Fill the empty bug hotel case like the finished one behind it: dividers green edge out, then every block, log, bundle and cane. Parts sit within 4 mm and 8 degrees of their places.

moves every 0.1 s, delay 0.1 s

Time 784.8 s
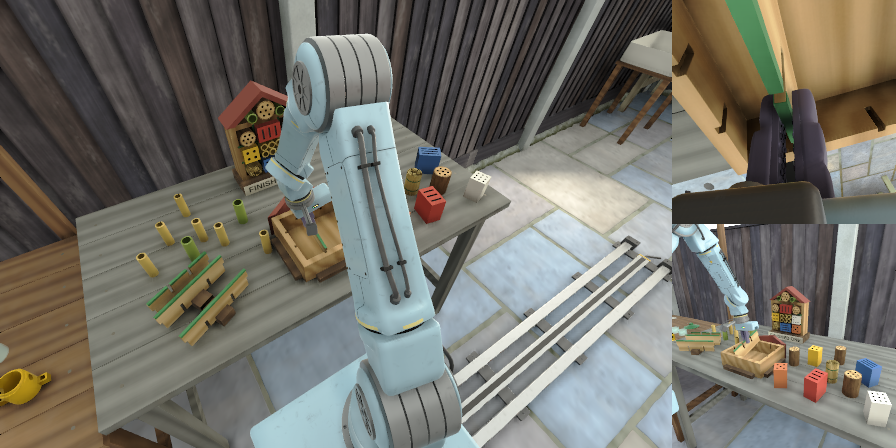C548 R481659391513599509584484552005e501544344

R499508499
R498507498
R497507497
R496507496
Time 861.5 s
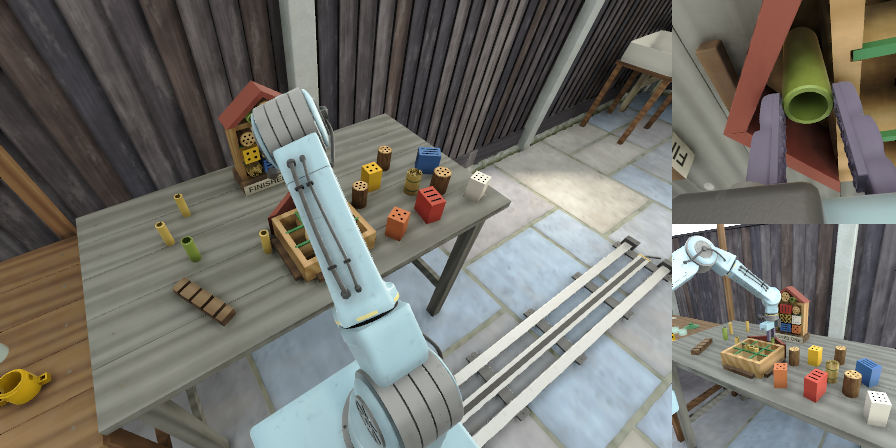C548 R478661427501600501554501416028e483567357

R508497504500499499500
R509500504
R507502504500500499500
R506503503500500499510
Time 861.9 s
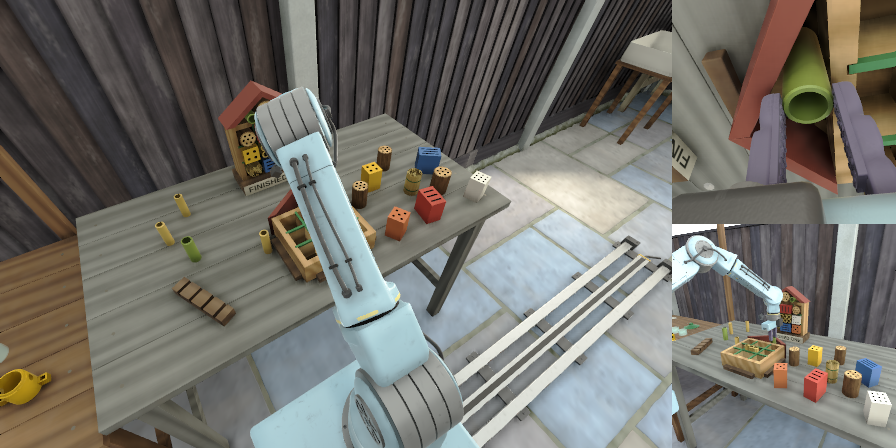C548 R481660428502600501555500417028e485567358

R503503501500500500505
hold
hold
hold
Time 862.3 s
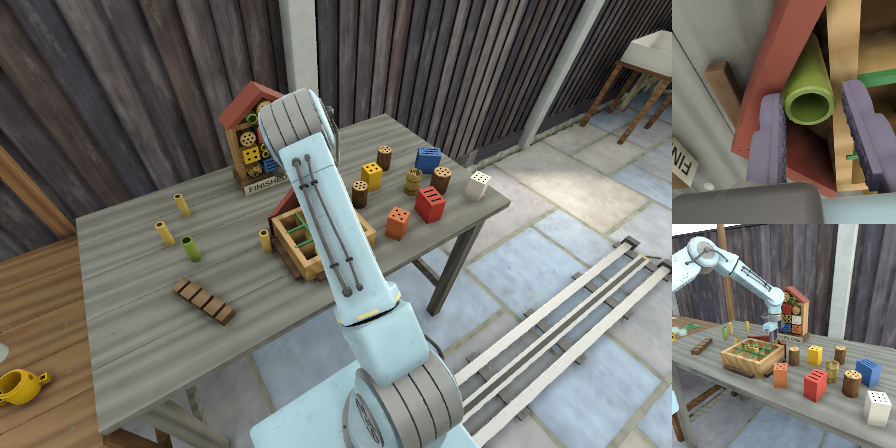C548 R483661429502600501555500417033e485568358

hold
hold
R500495501
R499490501500500500507
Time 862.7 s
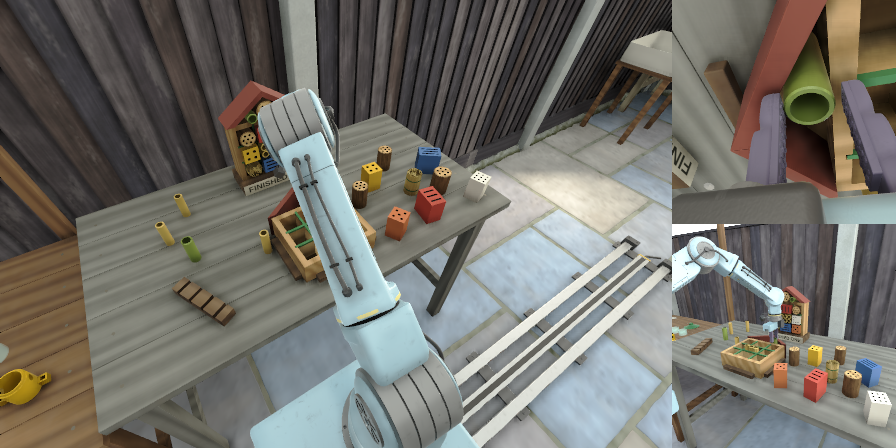C548 R483661429502600501555500417033e485568358

R496484501500501500500
R491482500499502501500
R481487499498505503500
R469495499497508505500
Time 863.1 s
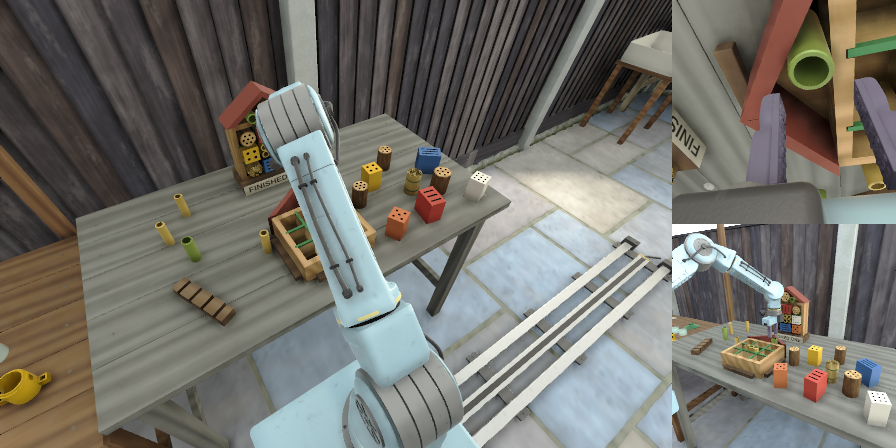C548 R480654429501600500553500415040e485566357

R455500498496510508500
R446500497496513510500
R441499497496514511500
R439499498496514511500
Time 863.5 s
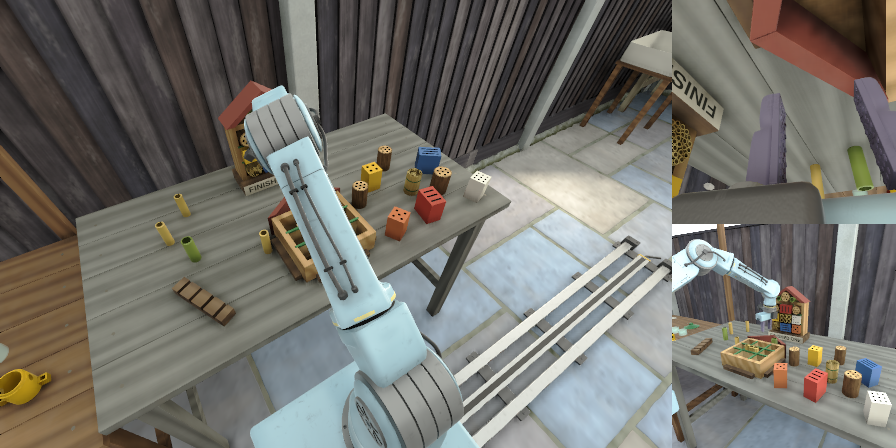C548 R459653428488599496537500407040e480569357

R438499498497515512500
R437500497498516512500
R438499497498515512500
R440499496499515513500
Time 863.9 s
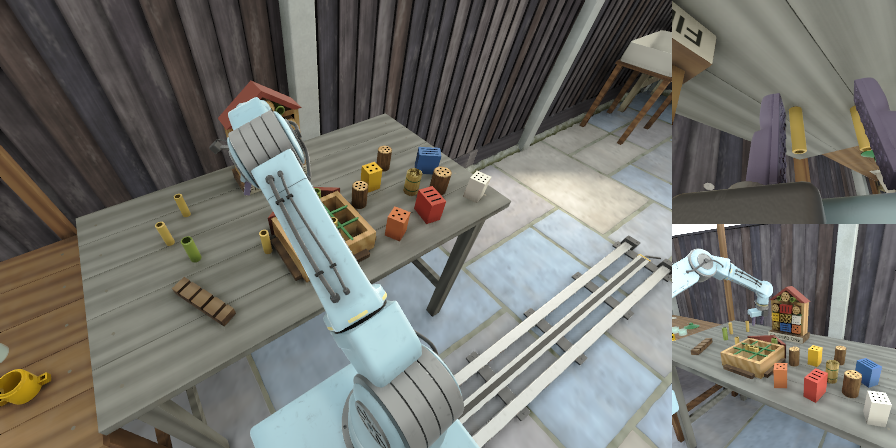C548 R432653426470595496515500401040e473576356

R438499495500515513500
R437499496501515512500
R441499501501514511500
R450499505502513510500
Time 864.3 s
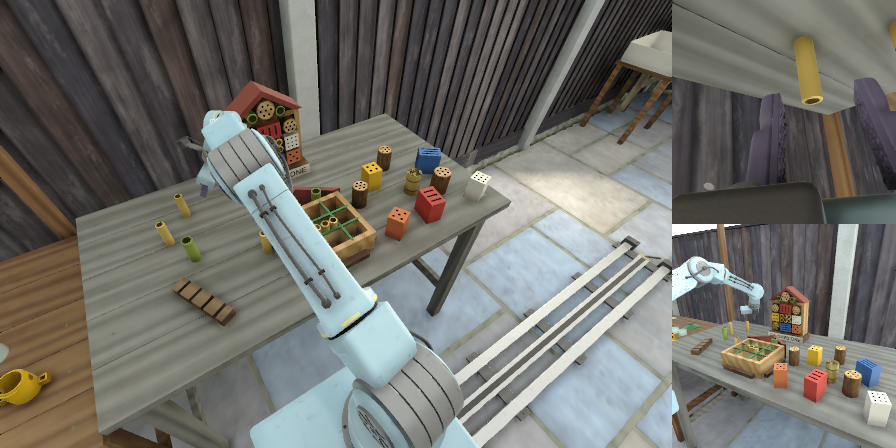C548 R405653424453588504492500400040e464581353

R461502505502510508500
R469505502502506506500
R481506501501503503500
R490506500
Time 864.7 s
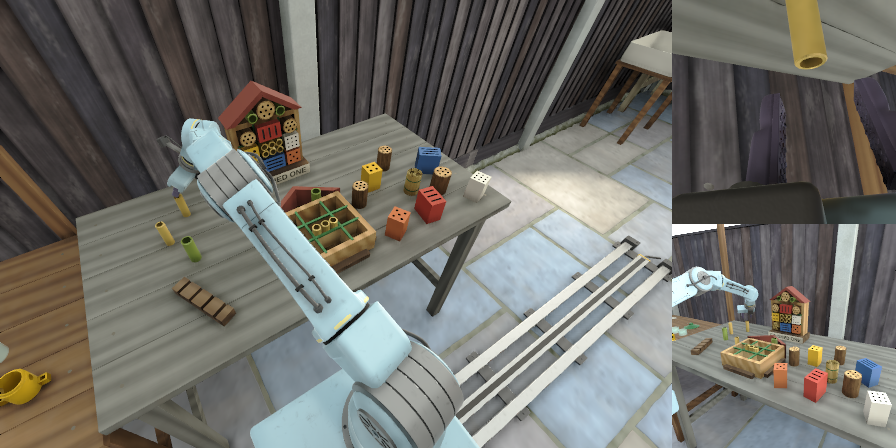C548 R388654426445583512479500402040e457592352

R496504500
hold
hold
hold
R498503500
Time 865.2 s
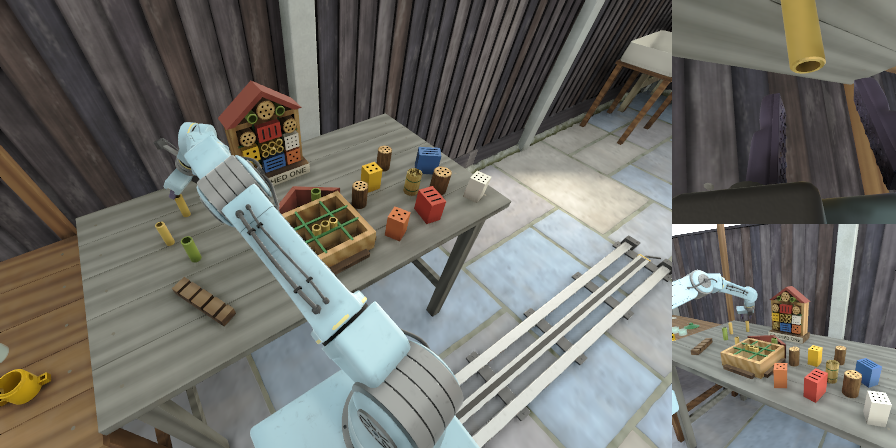C548 R387655425445583512479501402040e457593352

R495508500
R493514500501500501500
R493517500
R495515499
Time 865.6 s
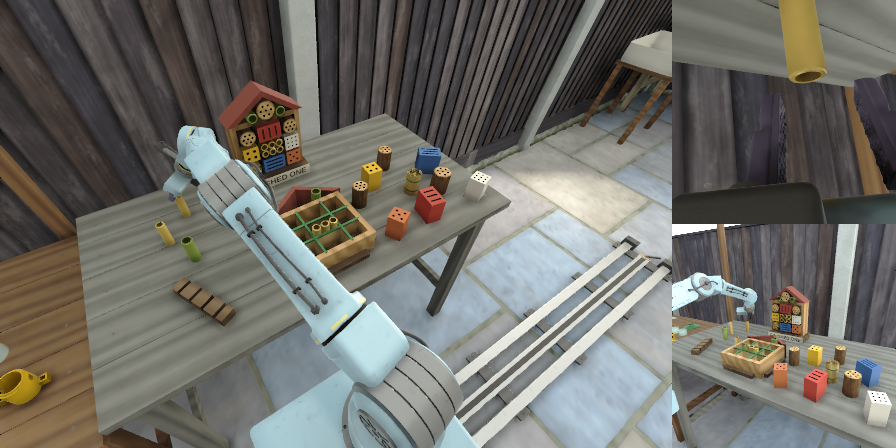C548 R385659425445582513479501402040e456597353

R496509498
R498504499
R500501500
hold
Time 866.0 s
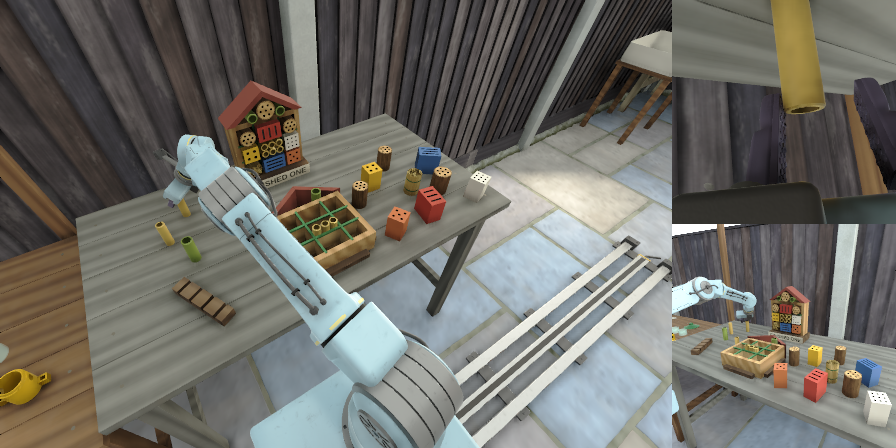C548 R383663425444582513479501402040e455600353

R500499500500500500472
hold
hold
hold
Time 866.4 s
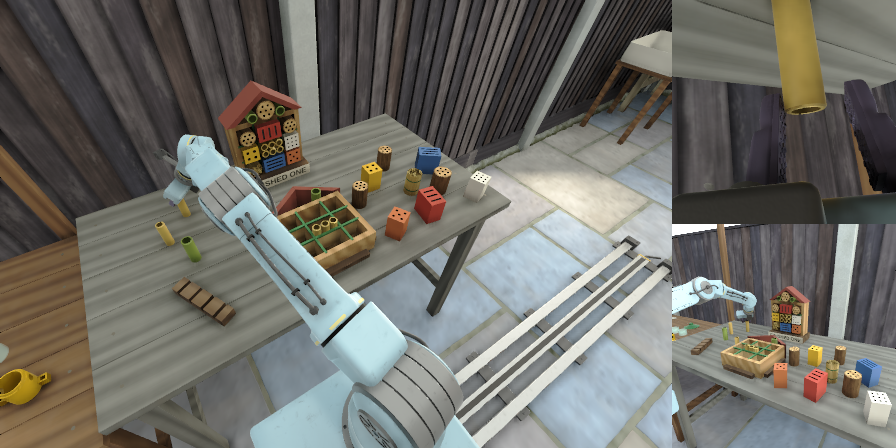C548 R383663425444582513479501402029e455600353

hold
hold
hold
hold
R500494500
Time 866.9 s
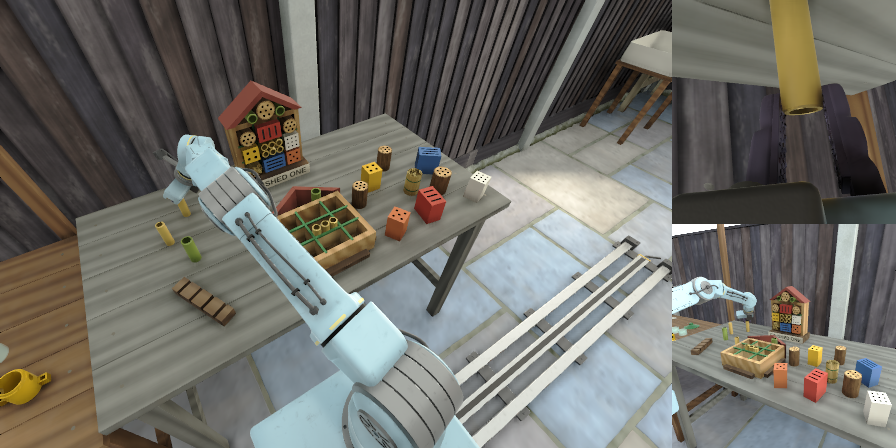C548 R383663425444582513479501402022e455600353

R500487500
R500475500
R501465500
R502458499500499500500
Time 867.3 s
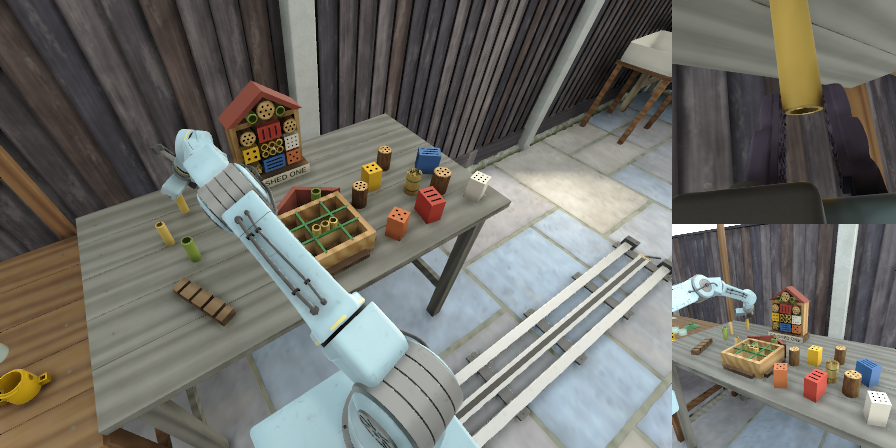C548 R383657425444582513479501402023e456597352

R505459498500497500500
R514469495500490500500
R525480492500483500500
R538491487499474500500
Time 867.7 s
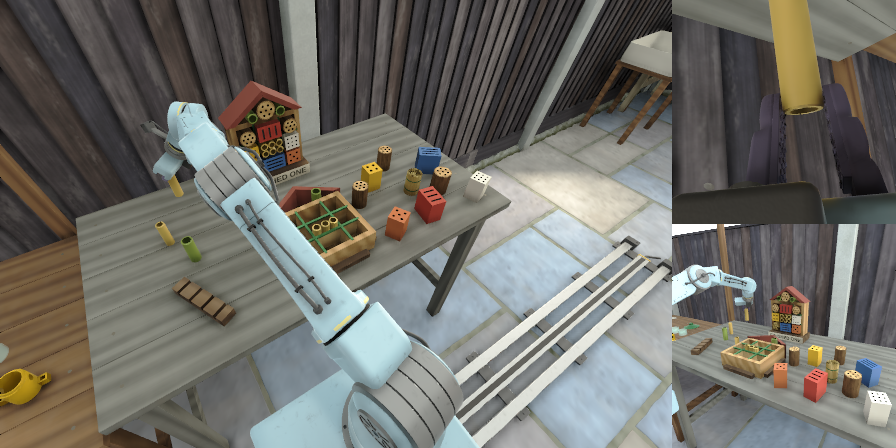C548 R386641424444582509486502401022e459587351

R548497481499467500500
R556499480499463500500
R559499479499461500500
R559500482499460500500
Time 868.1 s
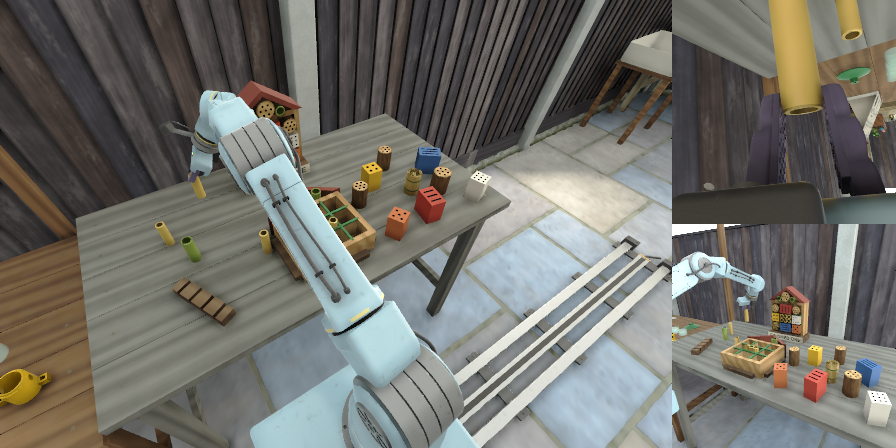C548 R406638417445582483531501405022e471576355

R559500483500460499500
R560500483500460499500
R560499482499460499500
R561499483499460500500
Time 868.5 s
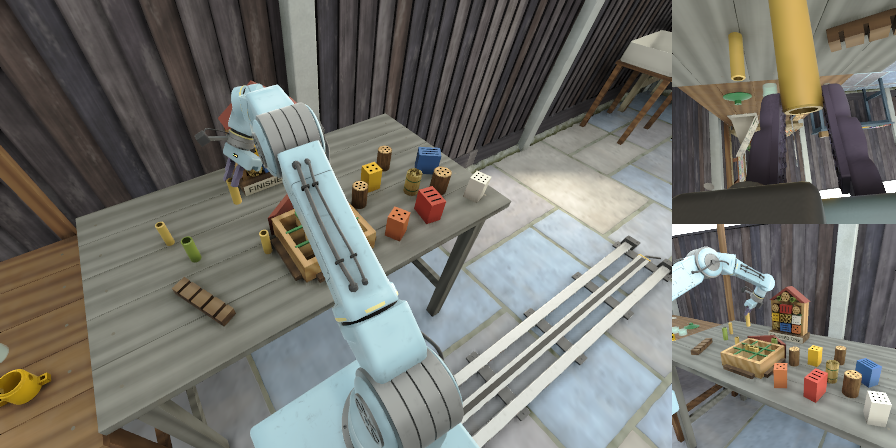C548 R432638409465582456579501439022e483573360

R561500483499460500500
R562500483500460499500
R562500484500460499500
R557499486500462499500
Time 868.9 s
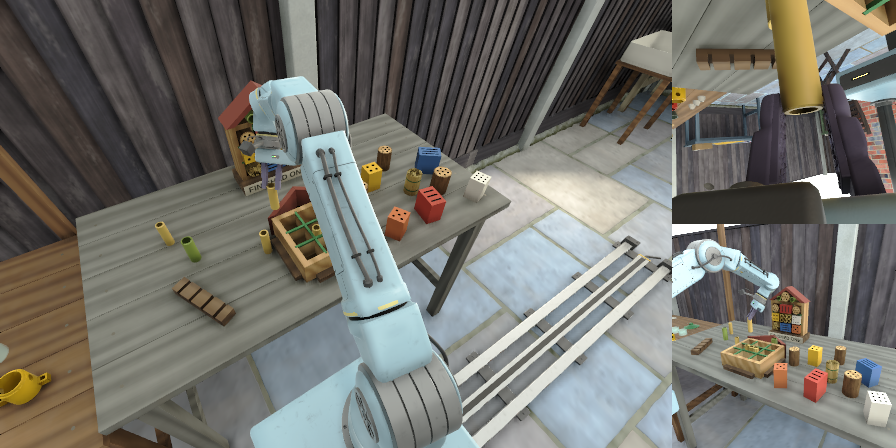C548 R459637402496582443600501494022e491567361

R552500488500466499500
R543501490500472499500
R533502493500478499500
R520505496500486500500
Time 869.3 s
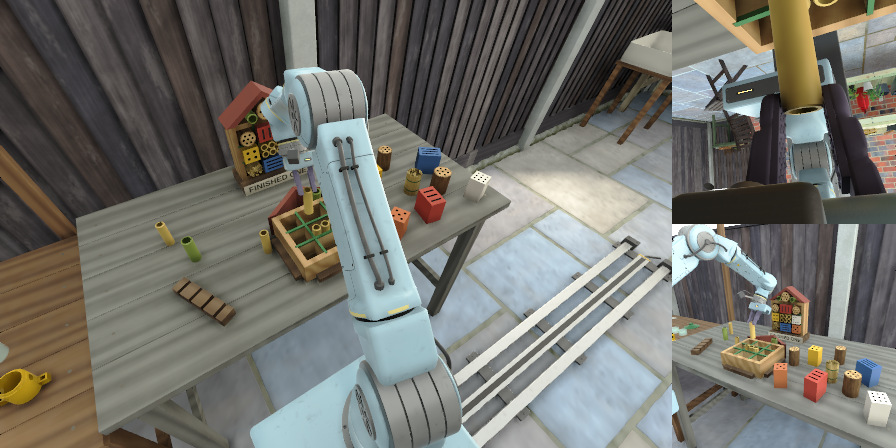C548 R481637397524582448590500543022e497558356

R509507499500494500500
R503506500
hold
hold
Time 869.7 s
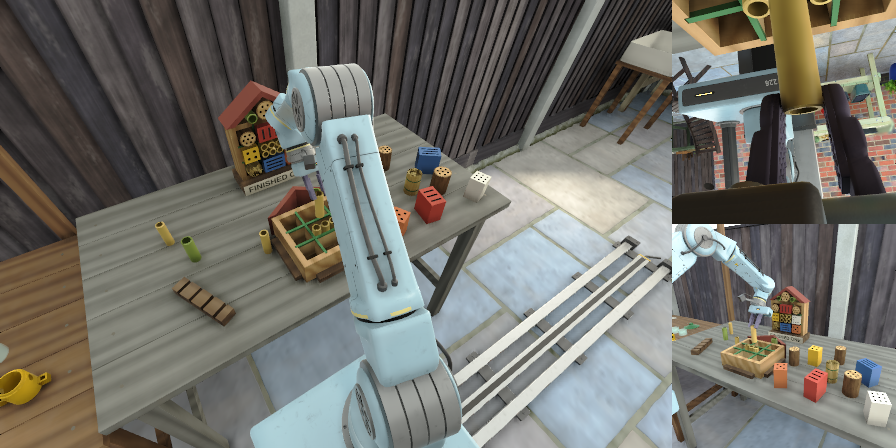C548 R487639396531582452584500554022e499556355

hold
R499503500
R499507500
R499510500
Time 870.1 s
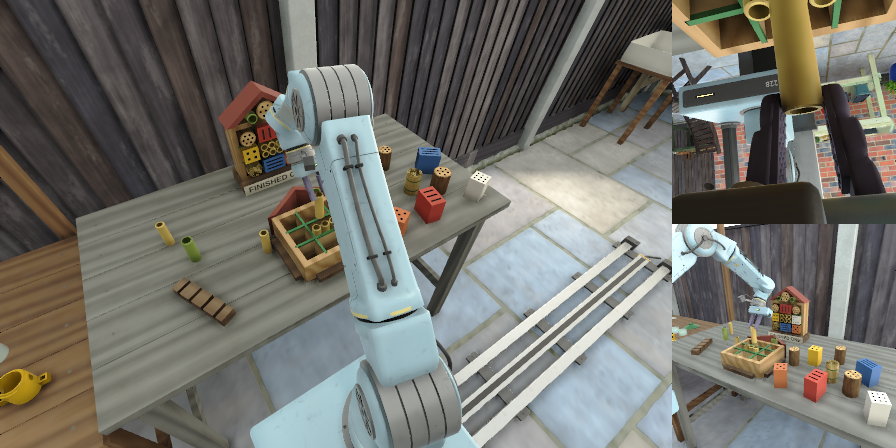C548 R487641396531582452584500554022e498557356

R499511500
R500514500
R500519501
R501523501
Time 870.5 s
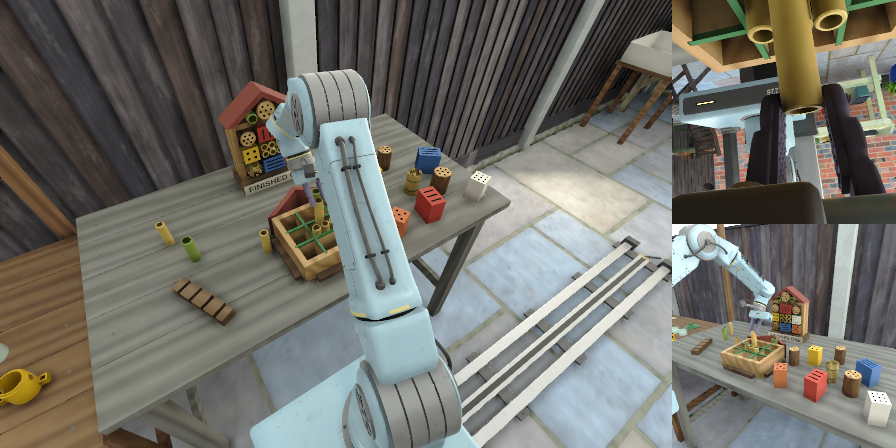C548 R487647396531582452584500554022e498560358

R501525501
R501526501
R500524501
R500517500
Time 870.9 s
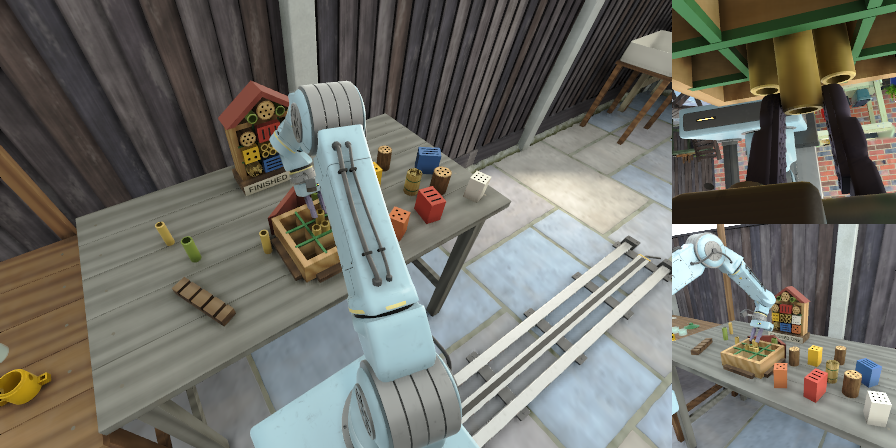C548 R487657397531582452584500554022e497565361

R500511500500500500510
R500506500500500500506
hold
hold
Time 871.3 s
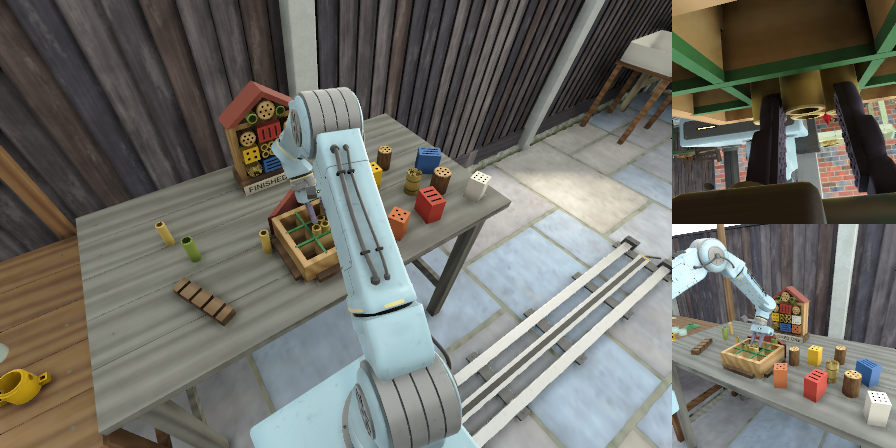C548 R487661397531582452584500554028e496568363

hold
hold
R499495500
R499489500500500500512
R497482499501501501500
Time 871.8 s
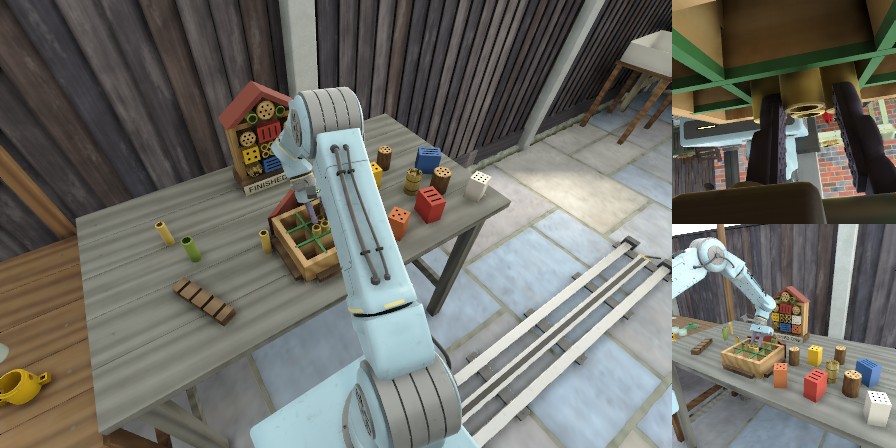C548 R487660396531582452584500554028e496567363

R494480498502503501500
R487485496505508503500
R478494495509513505500
R469498493514519506500
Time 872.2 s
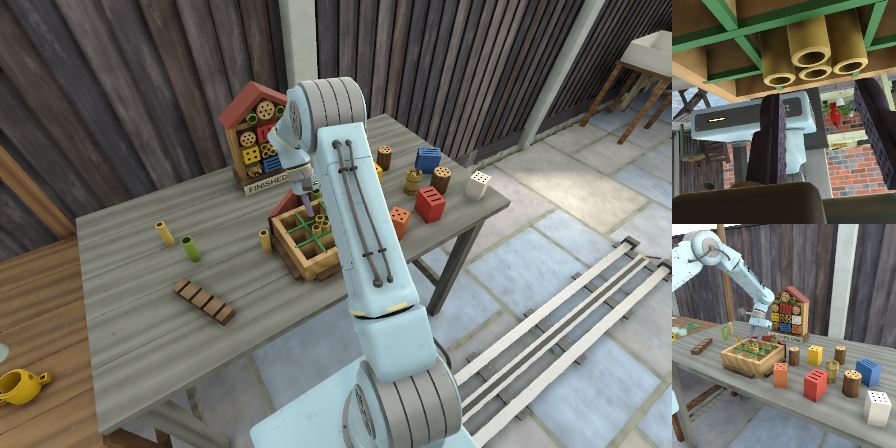C548 R484653396526585454587500549040e497562359

R461500491518523506500
R457500490520526505500
R456500491521527503500
R461500493519525501500
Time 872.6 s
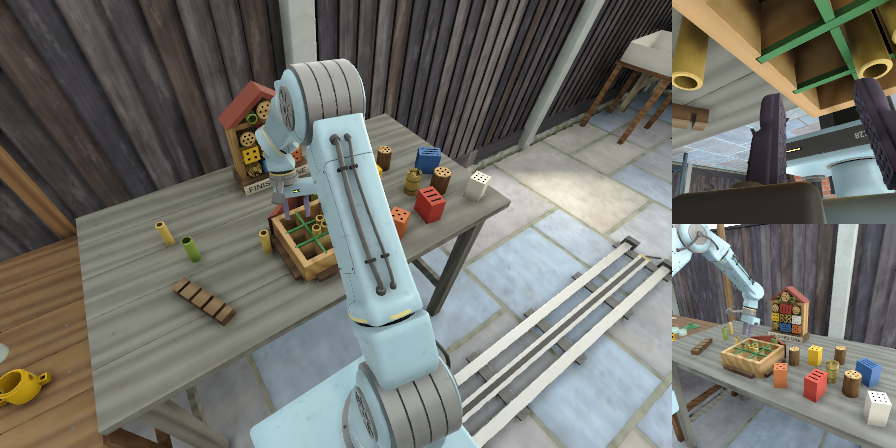C548 R467653392506596472598499517040e494552350

R467500494517522500500
R473503494514517499500
R477505495510511499500
R484506497505506499500
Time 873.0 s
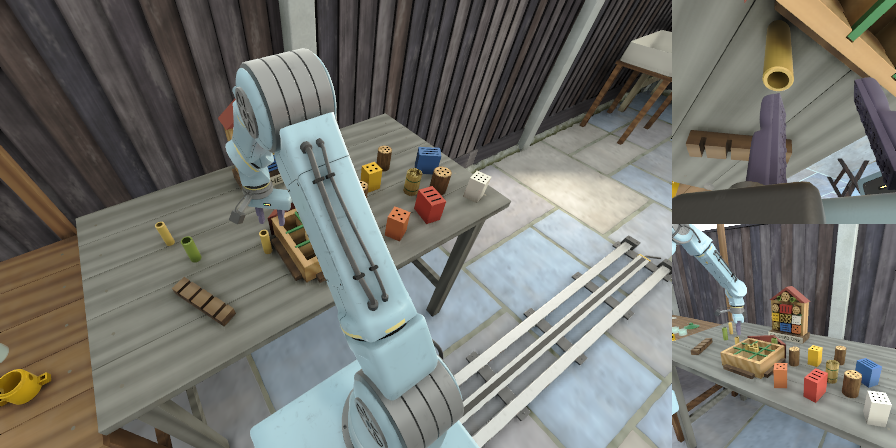C548 R451654388500600498599500483040e482547337

R492506498
R497504499
hold
hold
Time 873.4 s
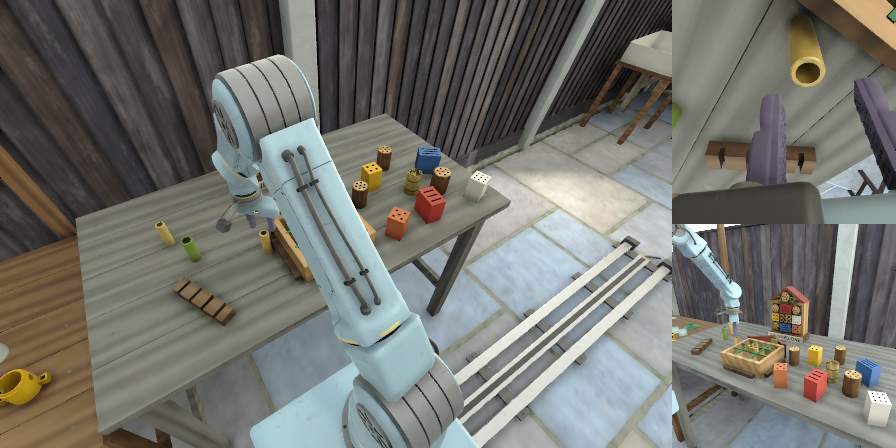C548 R448656387500600501598500479040e479548337

R501504501
R502509503
R502516503
R502519502e500510512
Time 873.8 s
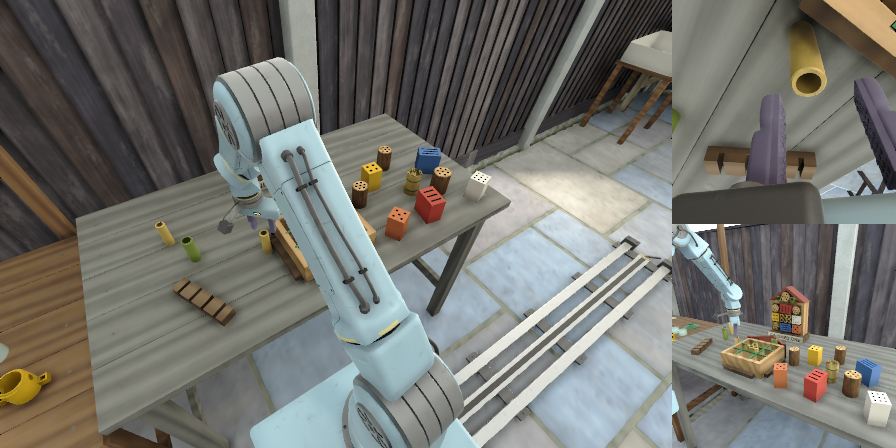C548 R448658388500600501598500480040e479549338

R502516501e501508510
R503510500e500505505
Re500502502
hold
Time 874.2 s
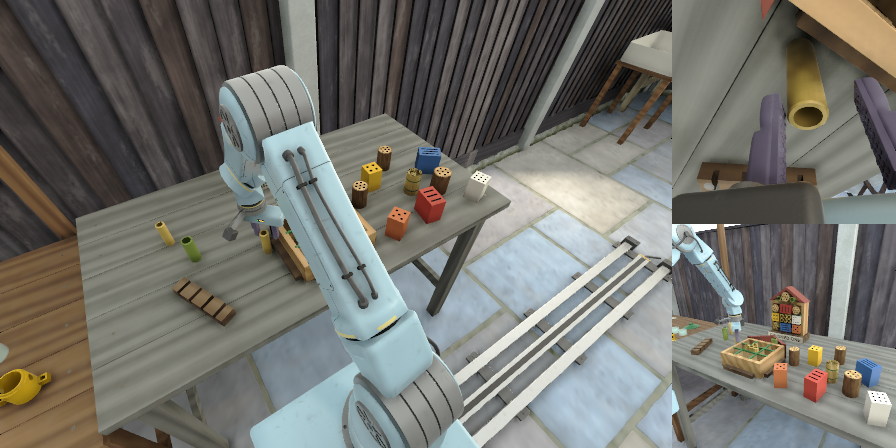C548 R449664389500600501598500480040e479553342

hold
R500500500500500500472
hold
hold
hold
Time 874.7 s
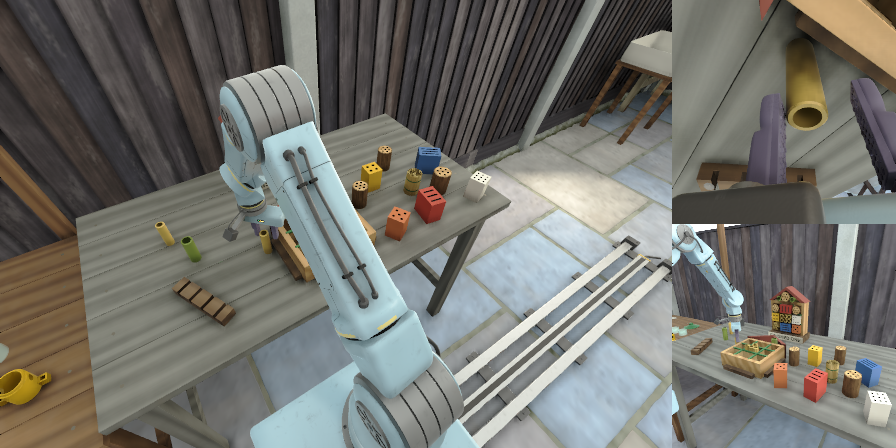C548 R449664389500600501598500480028e479553342

hold
hold
hold
hold
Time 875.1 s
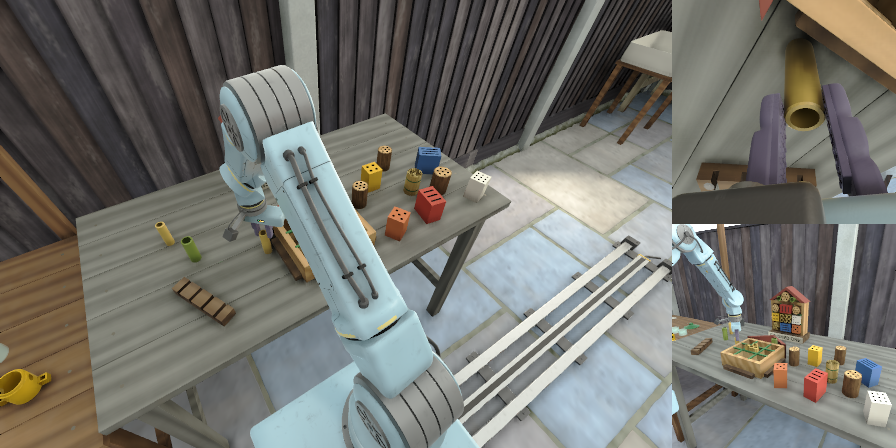C548 R449664389500600501598500480022e479553342

R500495500
R500489500
R500479500
R500470500
